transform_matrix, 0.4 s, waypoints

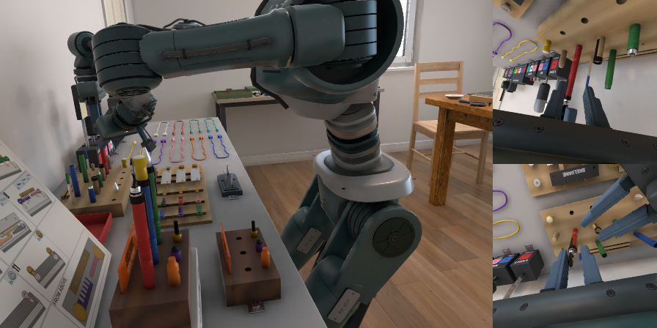R 563 -208 169, -1 -1 -100, -13 99 -1, 20. L 531 -169 133, 57 -60 -57, 72 70 -2, 27. Base. Camera 232 785 354, -6 -95 -30, -100 7 -5
right matrix: -0.992 -0.127 -0.005 0.563 -0.127 0.992 -0.008 -0.208 0.007 -0.008 -1.000 0.169; gripper: 0.020
left matrix: -0.407 0.716 0.567 0.531 0.398 0.698 -0.595 -0.169 -0.822 -0.017 -0.569 0.133; gripper: 0.027
base: 0.000 0.000 0.000

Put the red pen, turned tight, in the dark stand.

right matrix: -0.947 -0.322 -0.004 0.563 -0.322 0.947 -0.009 -0.208 0.007 -0.008 -1.000 0.169; gripper: 0.000
left matrix: -0.407 0.716 0.568 0.531 0.398 0.698 -0.595 -0.169 -0.822 -0.016 -0.569 0.133
